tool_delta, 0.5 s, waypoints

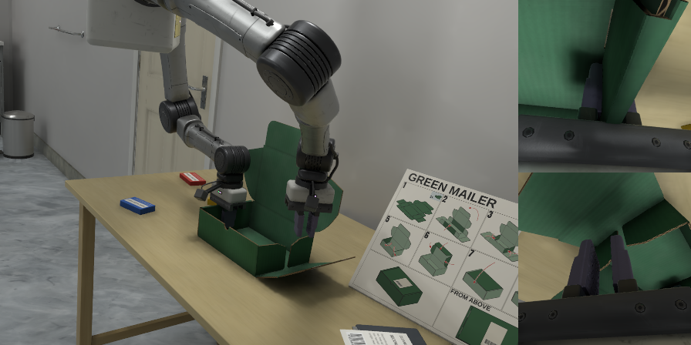R 148 416 1066, 0 100 0, -99 0 -11, 16. L -31 513 1306, 0 100 1, -61 -1 79, 9. Base. Camera 542, 3 27 96, 99 -11 0

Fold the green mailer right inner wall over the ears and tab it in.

R548468497500500557497 L501499504500500500491 B500500500
